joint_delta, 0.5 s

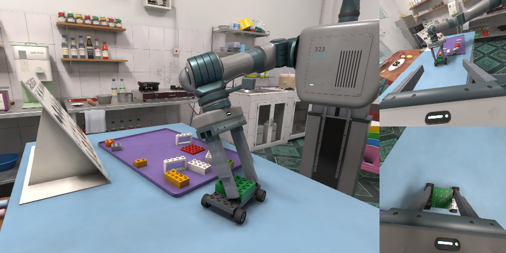R joints 74 21 -72 74 -90 78 -45, 710 -12 895, -2 43 -90, 100 6 1, 76. L joints 31 56 -2 106 -61 79 -53, 562 305 1109, 25 -90 -35, -97 -20 -17, 128. Torso joints 685. Base. Camera 1102 204 1135, -70 -67 -26, -69 72 1

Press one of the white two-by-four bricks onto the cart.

R506501503502504505506500 B500500500
